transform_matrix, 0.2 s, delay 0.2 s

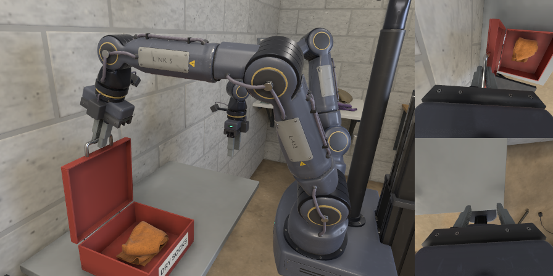R 374 -89 952, 1 0 -100, -1 -100 0, 59. L 572 356 1103, 37 0 -93, -93 1 -37, 9. Base. Camera 82 844 1355, 37 -86 -35, -91 -40 3
right matrix: 1.000 -0.013 0.006 0.374 -0.013 -1.000 -0.004 -0.089 0.007 0.004 -1.000 0.952; gripper: 0.059
left matrix: -0.004 -0.931 0.365 0.572 -1.000 0.005 0.002 0.356 -0.004 -0.365 -0.931 1.103; gripper: 0.009
base: 0.000 0.000 0.000

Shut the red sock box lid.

right matrix: 1.000 -0.013 0.007 0.375 -0.013 -1.000 -0.004 -0.089 0.007 0.004 -1.000 0.952
left matrix: 0.005 -0.916 0.400 0.478 -1.000 -0.005 0.001 0.356 0.002 -0.400 -0.917 1.085; gripper: 0.006
